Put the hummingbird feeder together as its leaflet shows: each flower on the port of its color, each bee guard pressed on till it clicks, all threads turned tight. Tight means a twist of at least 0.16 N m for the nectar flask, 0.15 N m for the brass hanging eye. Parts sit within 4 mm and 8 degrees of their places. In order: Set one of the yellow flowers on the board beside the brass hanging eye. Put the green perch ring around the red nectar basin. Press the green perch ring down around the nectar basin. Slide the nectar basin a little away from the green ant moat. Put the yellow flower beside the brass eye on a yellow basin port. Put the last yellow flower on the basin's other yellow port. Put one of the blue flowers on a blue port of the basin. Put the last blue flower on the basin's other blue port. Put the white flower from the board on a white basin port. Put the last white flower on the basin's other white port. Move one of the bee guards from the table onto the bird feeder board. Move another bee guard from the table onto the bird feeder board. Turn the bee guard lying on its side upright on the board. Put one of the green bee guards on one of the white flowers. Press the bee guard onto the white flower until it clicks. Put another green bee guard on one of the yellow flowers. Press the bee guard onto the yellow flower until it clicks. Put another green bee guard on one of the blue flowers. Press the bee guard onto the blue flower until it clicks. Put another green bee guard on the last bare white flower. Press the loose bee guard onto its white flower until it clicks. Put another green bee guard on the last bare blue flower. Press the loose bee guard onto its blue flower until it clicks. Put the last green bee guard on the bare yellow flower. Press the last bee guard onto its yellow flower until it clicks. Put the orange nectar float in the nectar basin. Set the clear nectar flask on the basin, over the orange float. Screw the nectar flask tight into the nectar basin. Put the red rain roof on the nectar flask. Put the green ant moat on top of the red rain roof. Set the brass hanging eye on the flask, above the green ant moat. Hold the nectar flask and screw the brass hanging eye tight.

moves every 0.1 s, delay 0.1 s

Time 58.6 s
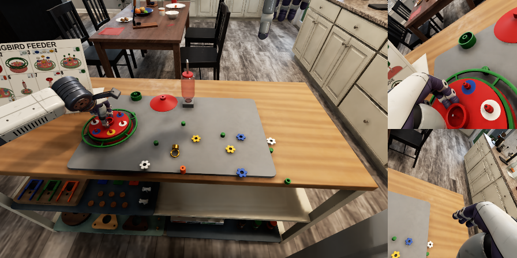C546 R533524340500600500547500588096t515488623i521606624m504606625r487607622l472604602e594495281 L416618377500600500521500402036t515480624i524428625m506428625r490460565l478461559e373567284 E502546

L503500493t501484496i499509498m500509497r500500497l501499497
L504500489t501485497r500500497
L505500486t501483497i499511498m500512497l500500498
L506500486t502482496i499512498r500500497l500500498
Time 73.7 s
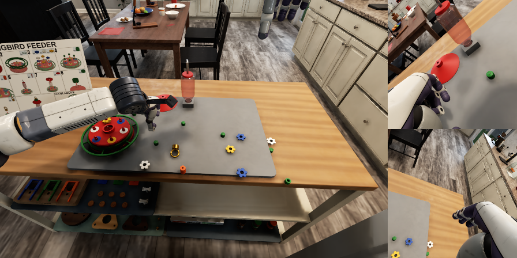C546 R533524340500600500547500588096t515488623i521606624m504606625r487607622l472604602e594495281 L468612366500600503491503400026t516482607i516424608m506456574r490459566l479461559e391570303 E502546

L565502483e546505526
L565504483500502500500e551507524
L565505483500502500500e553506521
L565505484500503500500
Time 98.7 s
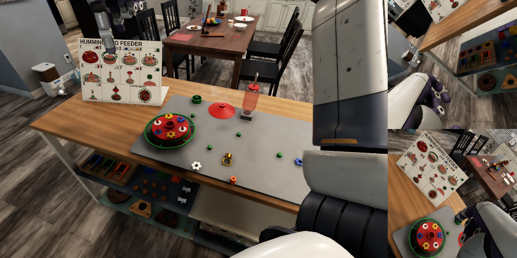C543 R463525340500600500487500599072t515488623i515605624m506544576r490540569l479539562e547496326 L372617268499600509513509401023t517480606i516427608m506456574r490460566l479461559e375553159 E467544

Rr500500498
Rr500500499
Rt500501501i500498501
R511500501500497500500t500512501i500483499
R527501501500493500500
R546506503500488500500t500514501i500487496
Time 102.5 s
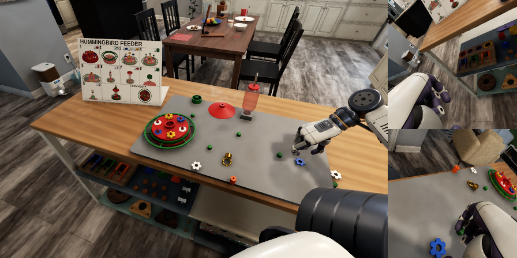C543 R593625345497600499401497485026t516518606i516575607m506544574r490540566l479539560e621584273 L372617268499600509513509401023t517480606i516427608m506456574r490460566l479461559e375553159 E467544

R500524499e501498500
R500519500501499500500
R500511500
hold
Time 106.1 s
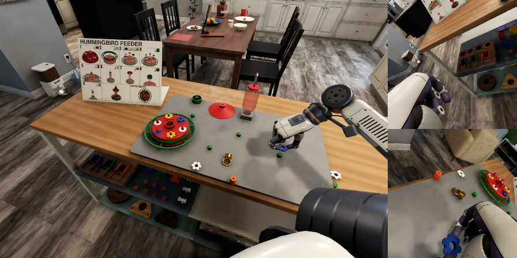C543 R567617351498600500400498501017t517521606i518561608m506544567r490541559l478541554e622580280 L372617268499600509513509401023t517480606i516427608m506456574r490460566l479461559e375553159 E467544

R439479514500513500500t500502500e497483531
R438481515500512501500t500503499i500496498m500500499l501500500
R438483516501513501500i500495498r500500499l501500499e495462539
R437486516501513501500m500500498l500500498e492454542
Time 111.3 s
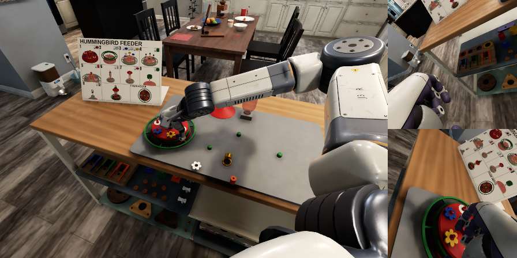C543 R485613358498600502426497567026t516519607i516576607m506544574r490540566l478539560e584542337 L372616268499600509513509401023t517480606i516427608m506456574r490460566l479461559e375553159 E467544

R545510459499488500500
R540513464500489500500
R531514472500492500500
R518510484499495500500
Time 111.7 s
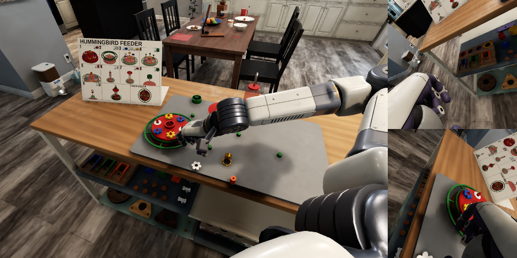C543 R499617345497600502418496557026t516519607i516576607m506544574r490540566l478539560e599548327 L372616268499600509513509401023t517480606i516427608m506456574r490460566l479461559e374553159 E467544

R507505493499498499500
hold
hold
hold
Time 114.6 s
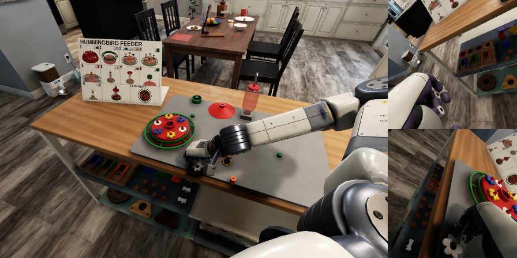C543 R501634341498600501416498555017t516520606i518562607m506544573r490540565l479539559e599555327 L372617268499600509513509401023t517480606i516427608m506456574r490460566l479461559e375553159 E467544

Ri501496499m500500497r500500497l501500497
Rm500500497r500500497
R499498501i500495498m500500497l500500498
R498494502500501501500m500500497r500500497l500500498
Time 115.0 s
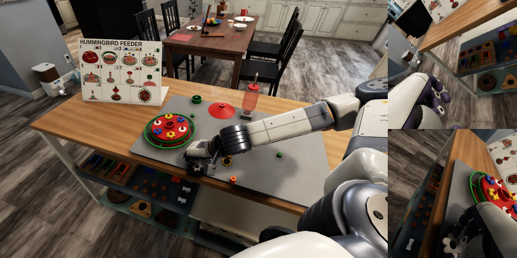C543 R501633341498600501416498555016t516522606i518562608m506544569r490540561l479539555e600555326 L372617268499600509513509401023t517480606i516427608m506456574r490460566l479461559e374553159 E467544

R493486509500506501500
R486478518500513500500m500500497r500501498l500501498
R476472531500523500500
R467470541500530500500
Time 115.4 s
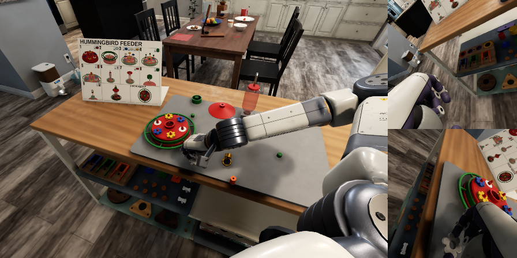C543 R496626348498600501426497567016t517522607i518562608m506544565r490541559l479540553e595553330 L372617268499600509513509401023t517480606i516427608m506456574r490460566l479461559e374553159 E467544

R462471547500534500500m500501499r500501499l500501499e444485534
R460473549500535499500
R459477550501535499500
R459482550501535500500
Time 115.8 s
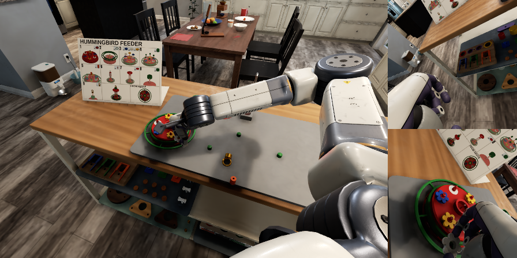C543 R484617364499600502458498591016t517522607i518562608m506544564r490541558l478541552e579549340 L372617268499600509513509401023t517480606i516427608m506456574r490460566l479461559e375553159 E467544

R458491552501535500500e427495518
R459500552500534500500e426498512
R464509545500530499500
R472516535501525499500
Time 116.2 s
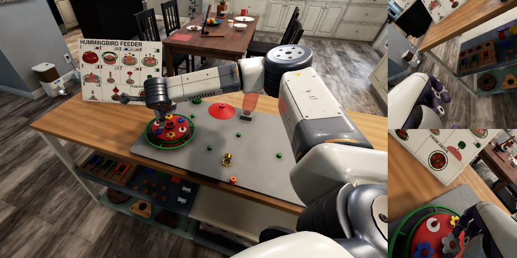C543 R467615385500600502507498600016t517522607i518562608m506545564r490542558l478541552e546547348 L373617268499600509513509401023t517480606i516427608m506456574r490460566l479461559e375553159 E467544

R484513521501516500500
Rt499502498r500501499
hold
hold
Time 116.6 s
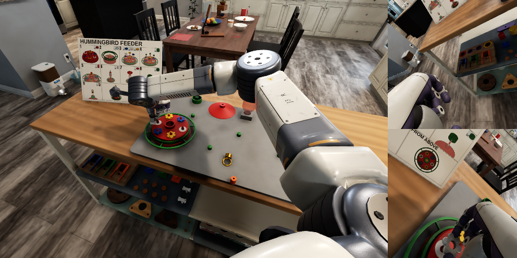C543 R462618391500600502521498598016t517522606i518562608m506545564r490542557l478541552e537550348 L372617268499600509513509401023t517480606i516427608m506456574r490460566l479461559e375553159 E467544

hold
hold
R500501500500507500500
R500503500500512500500
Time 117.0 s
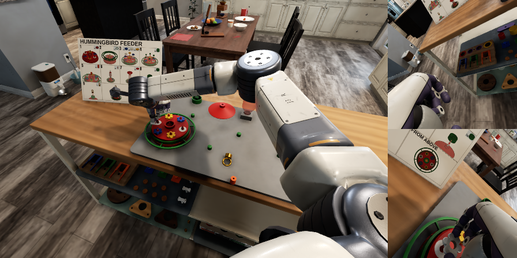C543 R463618391500600503523497597016t516522606i518562608m506545564r490542557l478541552e536551348 L372617268499600509513509401023t517480606i516427608m506456574r490460566l479461559e375553159 E467544

R499507500500511500500
R499511500500506499500
R500513501
R500513500
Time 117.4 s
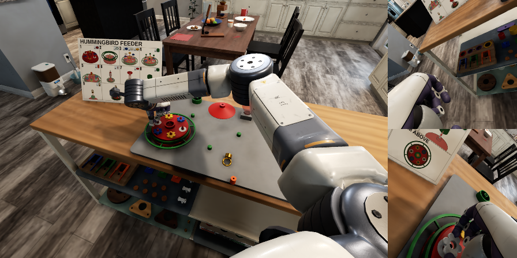C543 R463621391501600502533497594016t516522606i518562608m506545564r490542557l478541552e533552348 L373617268499600509513509401023t517480606i516427608m506456574r490460566l479461559e375553159 E467544

R500509500
hold
hold
hold
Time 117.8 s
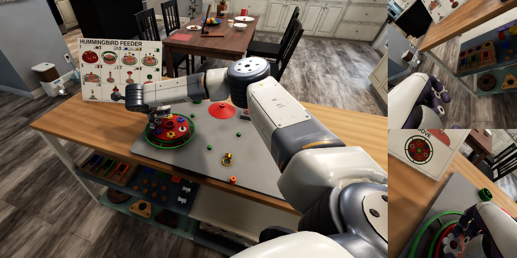C543 R462624391501600503533497594016t516522606i518562608m506545564r490542557l478541552e532554348 L372617268499600509513509401023t517480606i516427608m506456574r490460566l479461559e375553159 E467544

Ri501497499
Rt500501500i500499500
Rt500499500i500501500
Rt500496500i500503499
Rt499495500i500504499
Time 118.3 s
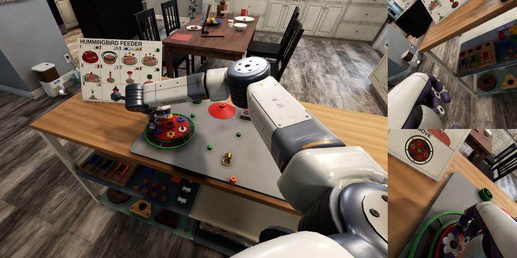C543 R462624391501600502533497594017t516522606i518563609m506545564r490542557l478541552e532554348 L372617268499600509513509401023t517480606i516427608m506456574r490460566l479461559e375553159 E467544

Rt498491503i498514499m500499505r500499504l500499503
Rt500497501i498511500m500500506
Rt501501500i499507500m500500506
R500498500m500500505r500498504l500500502
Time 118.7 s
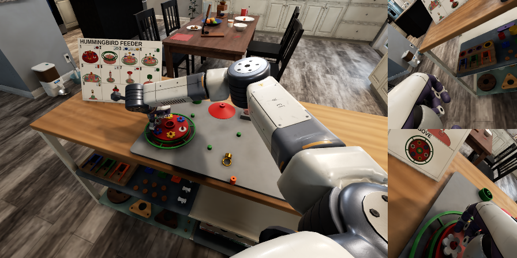C543 R462624391501600502533497594030t515515608i516576607m506544569r490541560l478540555e532554348 L372617268499600509513509401023t517480606i516427608m506456574r490460566l479461559e375553159 E467544

R500487500m500499504
R503476499r500499503l500500502e507485501 Le500500500
R517475494500499501500m500500502r500500502e523484502
R535483488500499502500l500500502e542486502
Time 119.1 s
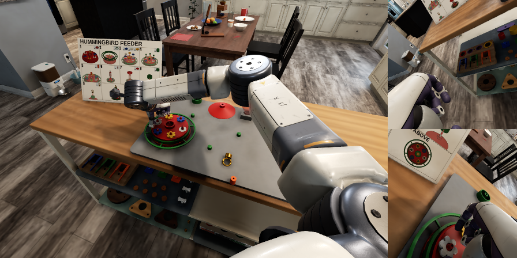C544 R463619391501600502533497594027t516518607i516576608m506543573r490540564l478540556e533552348 L373617268499600509513509401023t517480606i516427608m506456574r490460566l479461559e375553159 E467544

R552491483500498502500r500501502l501499503e560491500
R560495480501497503500e568493495
R563497478500497503500 Le500500500
R563499477500497503500
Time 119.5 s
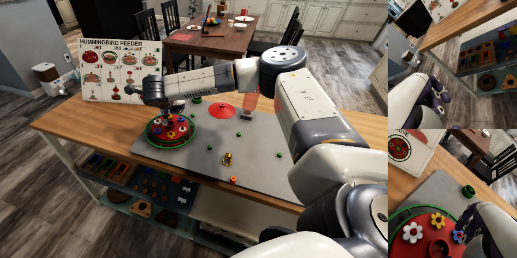C543 R479614385498600504531497595027t516518607i516576608m506544574r490540566l479539559e553547347 L372616268499600509513509401023t517480606i516427608m506456574r490460566l479461559e375553159 E467544

R563499478500497502500
R563501478500497502500
R563500478500498502500
R563501478500498502500
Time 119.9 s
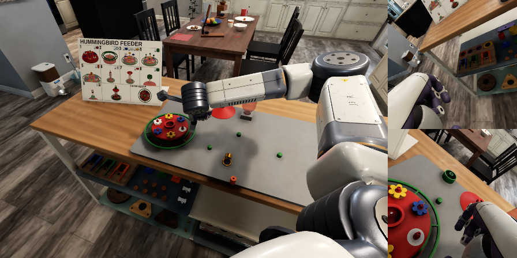C543 R504614376494600504527498596027t516518607i516576608m506544574r490541566l479539560e581548339 L372617268499600509513509401023t517480606i516427608m506456574r490460566l479461559e375553159 E467544

R563502478500497502500
R563502478500497502500
R563503478500497503500
R563503478500497503500
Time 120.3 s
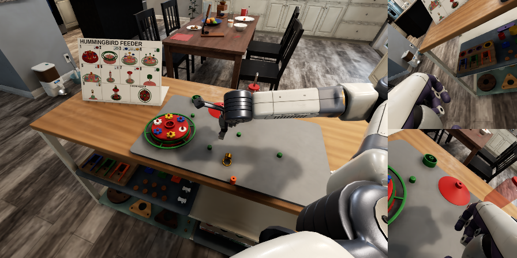C543 R528614367491600504524498597027t516518607i516576608m506544574r490541566l479539560e606553320 L372617268499600509513509401023t517480606i516427608m506456574r490460566l479461559e375553159 E467544

R563503478501497503500e545515414
R563503478501498502500e536513411
R563504477501498502500e526511408
R563505477500497502500e515503412
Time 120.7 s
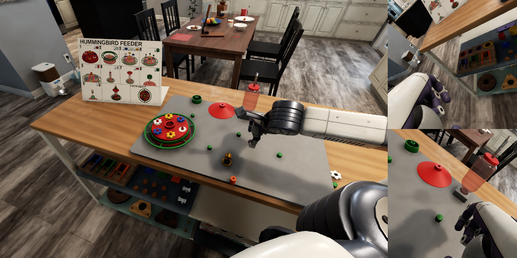C543 R552616358487599505520498598027t516518607i516576608m506544574r490541566l479539560e624558288 L372617268499600509513509401023t517480606i516427608m506456574r490460566l479461559e375553159 E467544

R563505478500497503500e507497415
R564505478500497503500e500488423
R563505478501498503500e495481433
R563505478501497502500e492475447 Le500501501
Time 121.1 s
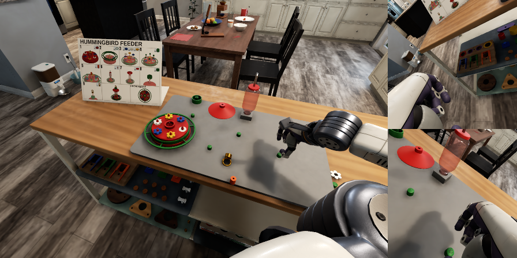C543 R579618348483598504515498599027t516518607i516576608m506544574r490541566l479539560e627555249 L372617268499600509513509401023t517480606i516427608m506456574r490460566l479461559e375553159 E467544

R562506478500497503500e491463460
R562507479500497503500e491455475
R563508479500498502500e491466482
R562508480501498502500e493493482
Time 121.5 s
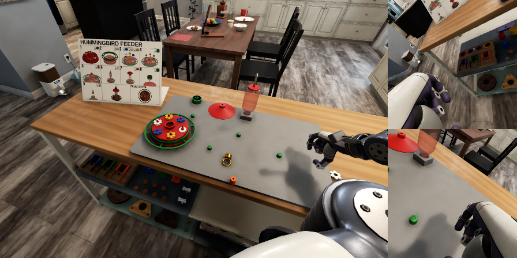C543 R600620341479598504512498599027t516518607i516576608m506544574r490541566l479539560e624545239 L372617268499600509513509401023t517480606i516427608m506456574r490460566l479461559e375553159 E467544

R555507481501498502500e495506483
R544507484501497502500e498505492
R525506491e499499497
R510502497e500497501
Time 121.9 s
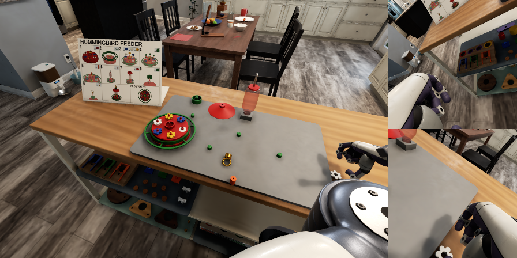C543 R621623333476597505510498599027t516518607i516576608m506544574r490541566l479539560e621543233 L372617268499600509513509401023t517480606i516427608m506456574r490460566l479461559e374553159 E467544

R500501500500500500500
R499500500
hold
R498506500500501500500
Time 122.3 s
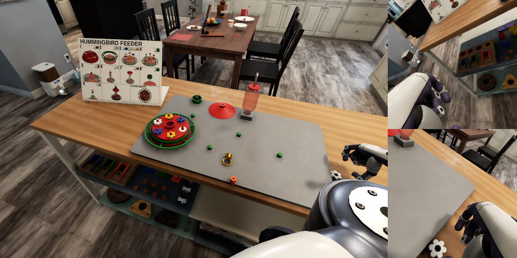C543 R624623332476597505509497600027t516518607i516576608m506544574r490541566l479539560e622542233 L373617268499600509513509401023t517480606i516427608m506456574r490460566l479461559e375553159 E467544

R494517502500502500500
R491526503500503500500
R492529502
R495526501
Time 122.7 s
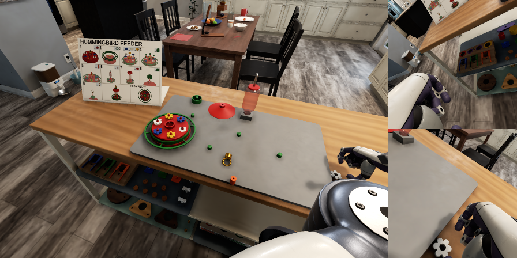C543 R622628333476597506511497599027t516518607i516576608m506544574r490541566l479539560e623543236 L372617268499600509513509401023t517480606i516427608m506456574r490460566l479461559e375553159 E467544

R497521501500501500500
R498514501
hold
hold
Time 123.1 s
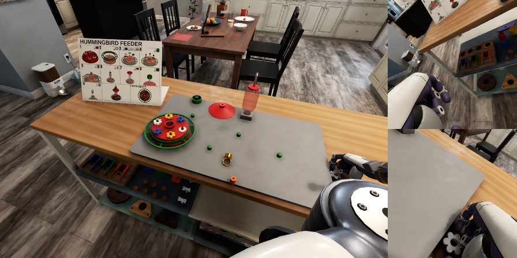C543 R620637333476597506513497599027t516518606i516576608m506544574r490541566l479539560e624546239 L372617268499600509513509401023t517480606i516427608m506456574r490460566l479461559e375553159 E467544

hold
hold
Rt500505500i500495500
hold
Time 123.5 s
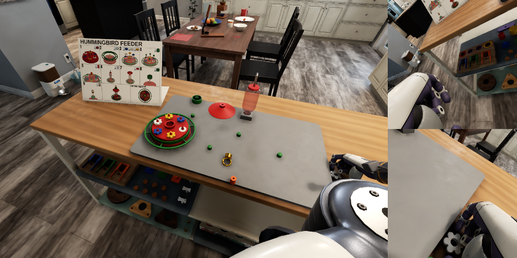C543 R620637333476597506513498599026t516518606i516576608m506544574r490541566l479539560e624545239 L373617268499600509513509401023t517480606i516427608m506456574r490460566l479461559e375553159 E467544

Ri500495500
Rt500503500i500495500
Ri500495500
Rt500498501i501495500
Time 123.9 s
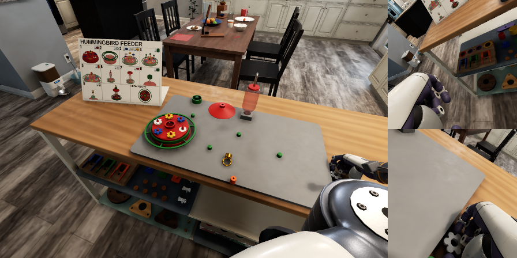C543 R620637333476597505513498599020t517522606i517570608m506544574r490541566l479539560e624545239 L373617268499600509513509401023t517480606i516427608m506456574r490460566l479461559e375553159 E467544

Ri501495500
Ri501495500
R500503500t500501501i500499500
Rt500504500i500499499m500500498r500500498l500500498
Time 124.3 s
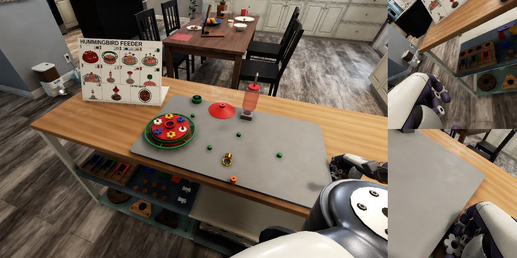C543 R620637333476597506513497599018t517520606i518564608m506544574r490541566l479539560e624545239 L373617268499600509513509401023t517480606i516427608m506456574r490460566l479461559e375553159 E467544

Ri500498498m500500497r500500497
Rt500504500i501496498m500500497l501500497
Rm500500497r500500497
Rm500500497r499500497l501501497
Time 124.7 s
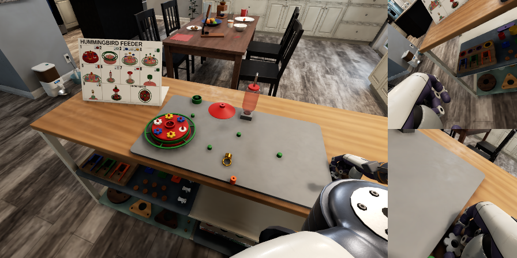C543 R620637333476597506513497599016t518524606i518565608m506544571r491541563l479539557e624545239 L373617268499600509513509401023t517480606i516427608m506456574r490460566l479461559e375553159 E467544

R500501501m500500497
R500497501m500500497r500500497l500500498
R499487503500499500500m500500497l500500498
R498472507500498500500t499501499i500496499m500500497r500501498
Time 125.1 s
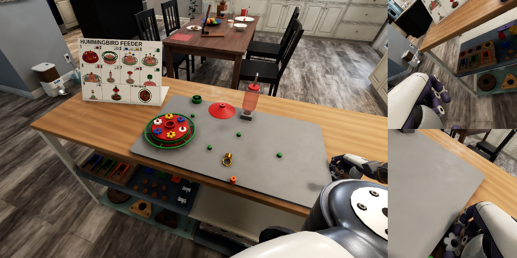C543 R620637333476597506513497599015t518524607i518565608m506544568r490540561l479540555e624545239 L372617268499600509513509401023t517480606i516427608m506456574r490460566l479461559e375553159 E467544

R495456513500497500500t499500499i500497499l500501499
R493444518500496500500m500500501l500501500
R490438523500495500500r500500501l500500501
R487436525500494500500m500500502e497475510
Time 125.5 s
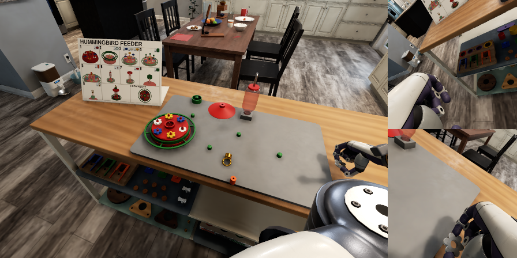C543 R619622338476597505510498600016t517523607i518565608m506544566r490541559l479541553e623538239 L372617268499600509513509401023t517480606i516427608m506456574r490460566l479461559e375553159 E467544

R483438527500494500500
R479439528500495500500t500502499i500497499
R473442529500495501500
R468446530500494501500
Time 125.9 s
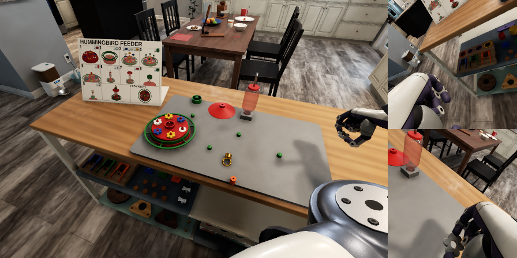C543 R613598348477597503502498600016t517523606i518565608m506544567r490541560l478540554e622528244 L372617268499600509513509401023t517480606i516427608m506456574r490460566l479461559e375553159 E467544

R461452530501494501500
R453461530500494500500e496479531
R444471529500495500500e494478536
R438482528500495500500e493479539
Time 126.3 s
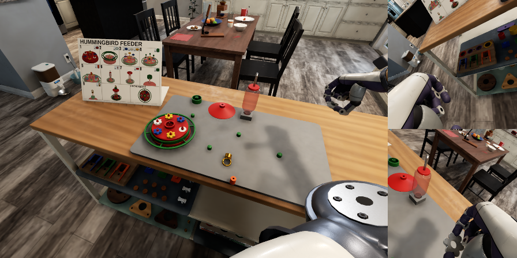C543 R598578359476597501495497600016t517524607i517565608m506544567r490541560l478540554e621521254 L372617268499600509513509401023t517480606i516427608m506456574r490460566l479461559e374553159 E467544

R436494525501495501500e492484540
R435503521501494501500e490485542
R434512518500494501500
R434518516500494500500
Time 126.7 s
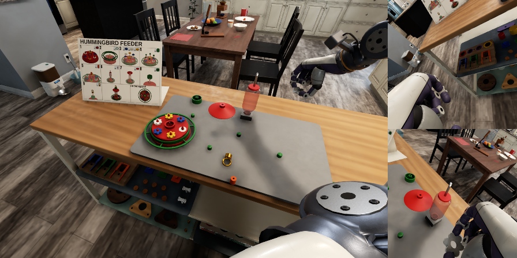C543 R571575370476597499486498599016t517524607i517565608m506544567r490541560l478540554e617512274 L372617268499600509513509401023t517480606i516427608m506456574r490460566l479461559e375553159 E467544

R435523514500495500500
R436526511501495501500
R436528509501495501500t500503498i501496499m500500499r500501499l500501499
R438530508501494501500m500501498r500501498e477506553
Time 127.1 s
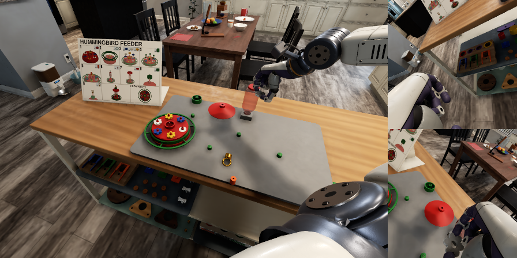C543 R549583375476597497480498598016t517524607i517565608m506544567r490541560l478540554e612510289 L372617268499600509513509401023t517480606i516427608m506456574r490460566l479461559e375553159 E467544

R440531507500495500500l500501498e478515553
R445531506500495500500m500501498e480523549
R449529506500496500500t499502499m500500499e480525545
R451529506501496501500e471515542
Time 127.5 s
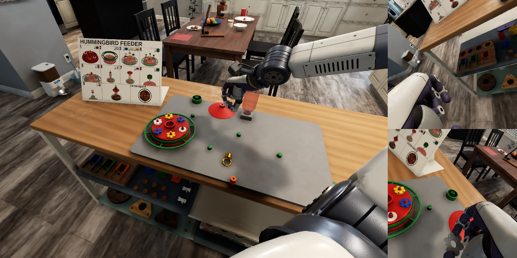C543 R525594378477597495473498596016t517524606i518565608m506545565r490542558l478541552e603515309 L373617268499600509513509401023t517480606i516427608m506456574r490460566l479461559e375553159 E467544

R450529505501496501500e459503541
R448532504501495500500e452502541
R444534504501495500500
R447534503500495500500
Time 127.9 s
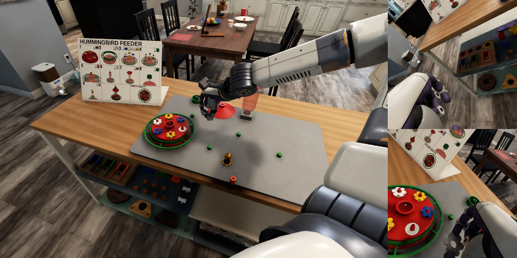C543 R506606380477597494467498595016t517524607i518565608m506545565r490542558l478541552e589518325 L372617268499600509513509401023t517480606i516427608m506456574r490460566l479461559e375553159 E467544

R454530503500496500500
R470519502501497500500
R485509501
Ri500496499r499501499
